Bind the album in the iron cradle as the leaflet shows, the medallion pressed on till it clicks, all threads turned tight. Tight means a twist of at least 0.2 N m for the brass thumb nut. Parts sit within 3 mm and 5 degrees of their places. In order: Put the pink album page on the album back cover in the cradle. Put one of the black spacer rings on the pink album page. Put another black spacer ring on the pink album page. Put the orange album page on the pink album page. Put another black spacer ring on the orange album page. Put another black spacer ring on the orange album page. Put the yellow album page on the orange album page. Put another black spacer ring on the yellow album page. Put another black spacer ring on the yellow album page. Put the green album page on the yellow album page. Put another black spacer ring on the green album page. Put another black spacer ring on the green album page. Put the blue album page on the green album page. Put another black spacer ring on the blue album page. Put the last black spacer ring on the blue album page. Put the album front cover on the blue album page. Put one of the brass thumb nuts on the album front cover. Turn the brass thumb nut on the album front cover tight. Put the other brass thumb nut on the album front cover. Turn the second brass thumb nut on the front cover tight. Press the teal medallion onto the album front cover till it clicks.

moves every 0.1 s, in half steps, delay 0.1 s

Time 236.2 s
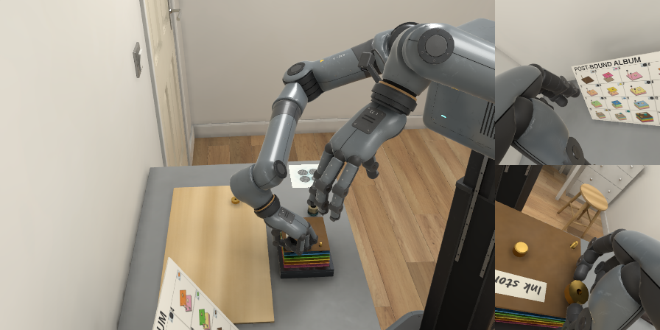C535 R521727484500600500596500471013t517526608i526567609m506544575r487540567e533653563 L536621406501600500578500562096t517513622i529394623m506393625r482393621e637593391

R502500500500476500500t500498500i500495500
R502500500500514500500i500499500
R498500500502564500500t500502499i500497498m500500499r500501499
R496500502502598500500t501507498i500494497m500500497r500500497
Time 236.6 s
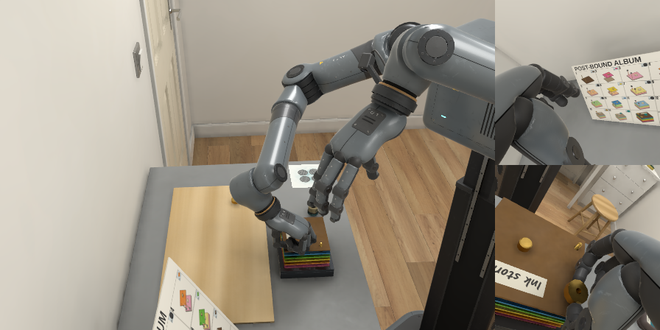C535 R522728483500600500596500471012t518525608i525563609m506544575r487540567e533654561 L536621406501600500578499562096t517513622i529394623m506393625r482393621e637593391

R494500504500614500500t501509497i500492496e531478591
R496498504500614500500m500500497r500500497
R496498506500606500500t501509497i499491496m500500497r500500497
R500500504500598500500m500500497r500500497e552508565
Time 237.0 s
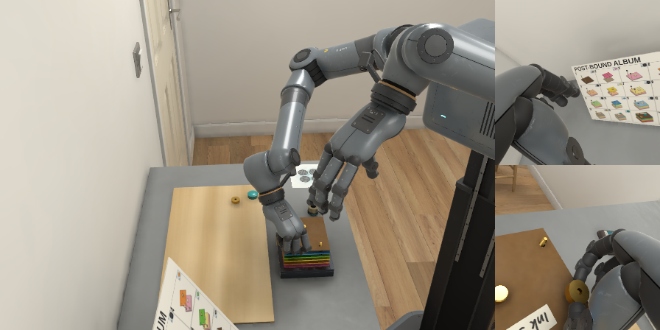C535 R520728484500600501536501407009t516528607i525562608m506544571r487540563e540649582 L536621406501600500578499562096t517513622i529394623m506393625r482393621e637593391

R500498502498596502500m500500497r500500497e568538556
R502496502498592502500t503508497m500500497r500500497
R502496502498594502500e597590521
R500498502498602502500m500500497r500501498
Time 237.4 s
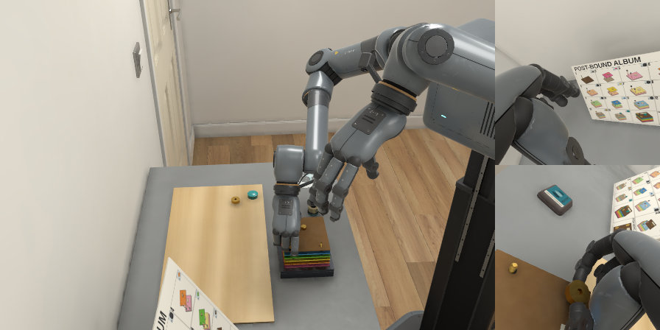C535 R520728485501600501468501405008t516528608i525562608m506544568r487540559e557661590 L535621406501600500578499562096t517513622i529394623m506393625r482393621e637593391

R500496504500608502500
R500496504500616502500m500500497r500501498
R500496502502618502500e594592413
R502496502502620502500
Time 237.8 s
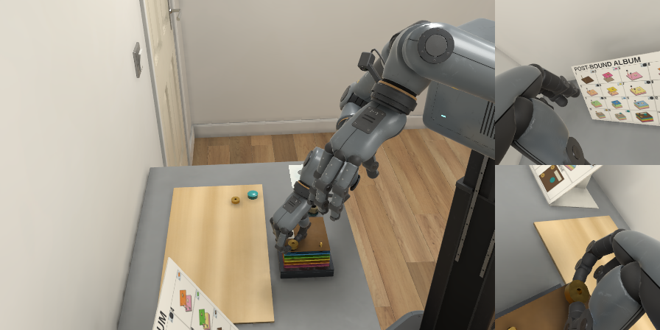C535 R520728486501600500413501451008t516528608i525562608m506544565r487541557e576679584 L536621406501600500578499562096t517513622i529394623m506393625r482393621e637593391

R504496500502618502500m500501499r500502499e553558382
R504496498502608502500
R504496498502584500500
R502496498502544500500
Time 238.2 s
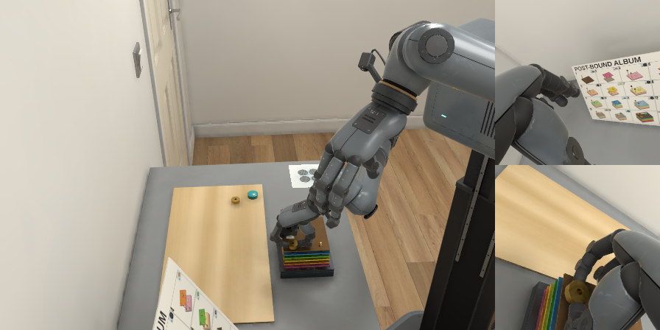C535 R522728487500600500407501537009t516528608i525562609m506545563r486543556e590693556 L536621406501600500578499562096t517513622i529394623m506393625r482393621e637593391

hold
hold
R500500502500500500500
hold
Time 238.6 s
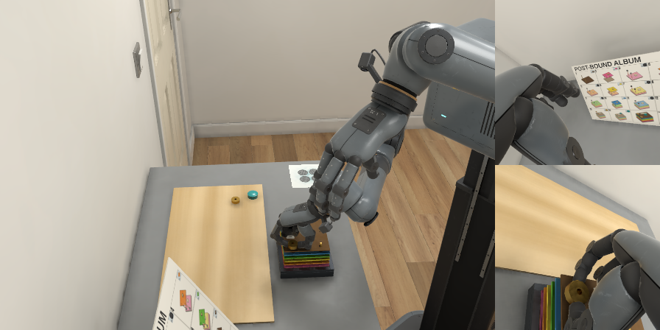C535 R522728487500600500409500542009t516528608i525562609m506545563r486543556e590694554 L536621406501600500578500562096t517513622i529394623m506393625r482393621e637593391

hold
hold
R500496500500498500500t503508497i499492497
R500496498500492500500t502504499i500496499
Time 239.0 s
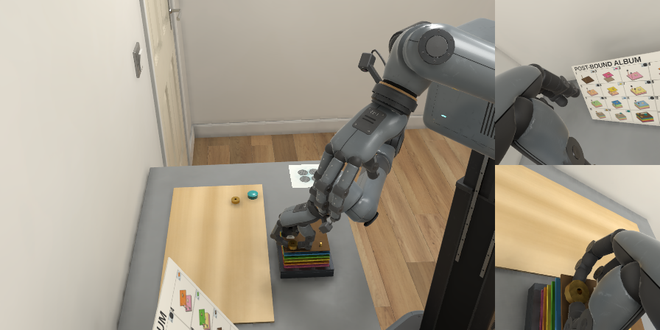C535 R522728487500600500409500541009t516528608i525562609m506545563r486543556e590694554 L536621406501600500578499562096t517513622i529394623m506393625r482393621e637593391

R498496498500462500500t500499500i500500499
R496498498498426500500i500501500
R496498498498404500500t500498499i500502499e465464607
R496498500500394500500t499498500i500502500
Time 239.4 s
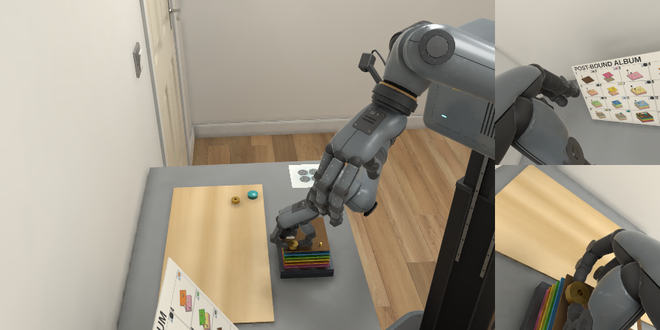C535 R521728486500600500400500495012t516526608i525564609m506545563r486543556e586689569 L536621406501600500578499562096t517513622i529394623m506393625r482393621e637593391

R496500500498388500500t499496501i500504500
R496502496498386500500t499496500e419418594
R500502496498388500500t500498499i500504500m500499502r500499502
R500500496498390498500t501501499i500502500m500500506r500498506
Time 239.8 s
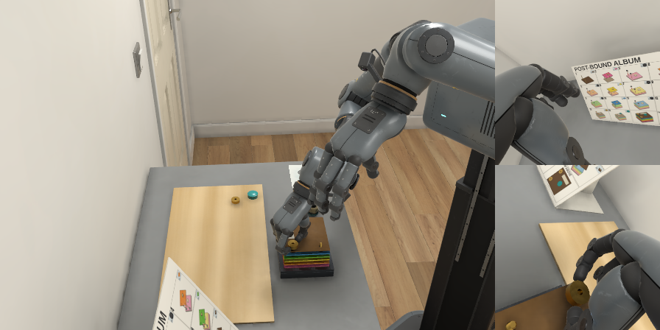C535 R520728486499600501437500422018t515522608i526568609m506545564r486543556e569673588 L536621406501600500578500562096t517513622i529394623m506393625r482393621e637593391

R500500496498396498500m500500506r500497506
R498500498498406498500m500500506r500498506
R498500498500412498500t501501500m500500505r500499505e413418473
R498500498500412498500m500499504
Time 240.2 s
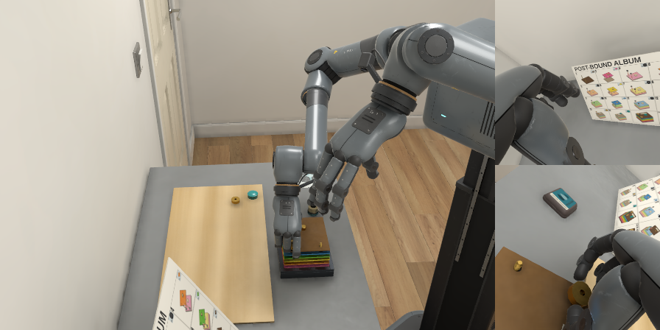C535 R520728485499600501506501400016t517524608i526569609m506544571r487540564e546651587 L536621406501600500578500562096t517513622i529394623m506393625r482393621e637593391

R500498498498410498500
R502498496498402498500
R506498496500394498500m500500501
R506498496500398498500
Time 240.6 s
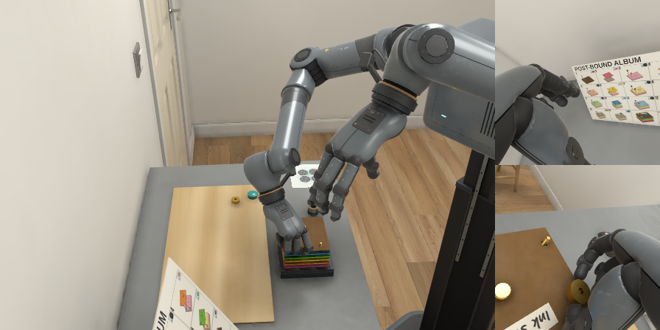C535 R521728484499600500571501429016t517524608i526569609m506543574r487540566e537651574 L536621406501600500578500562096t517513622i529394623m506393625r482393621e637593391

R504498496500414498500
R504500498502450498500r500500501
R502498500502482500500
hold
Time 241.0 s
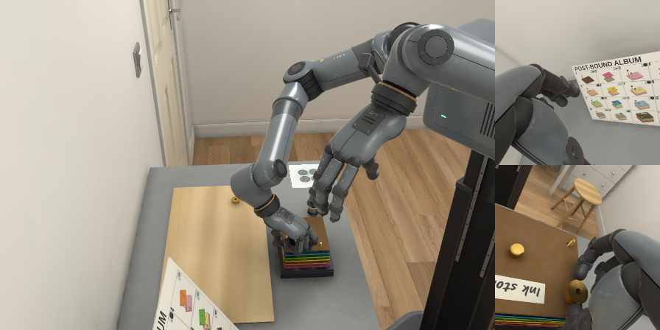C535 R521728483500600500593500463016t517524608i526569609m506544574r487540566e534653564 L536621406501600500578499562096t517513622i529394623m506393625r482393621e637593391

hold
hold
hold
R502500498500482500500t500505500i499495500m500500501
